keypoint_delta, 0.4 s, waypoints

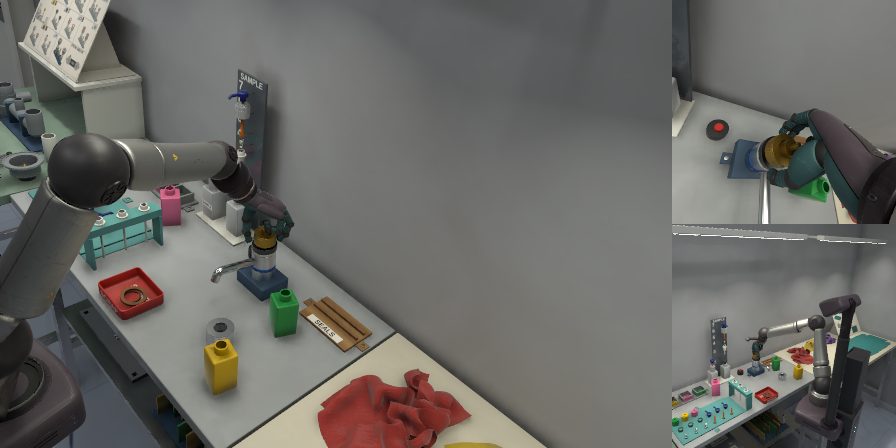R -71 711 989, -1 100 -1, 92 1 39, 56, tips 15 11 124, 24 82 126, 6 82 125, -10 40 66, -21 39 59. Base. Camera 857, 7 55 83, 99 -13 0

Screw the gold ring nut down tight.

R500498499554501455451500552t500500500i500500500m500500500r500500500l499500499
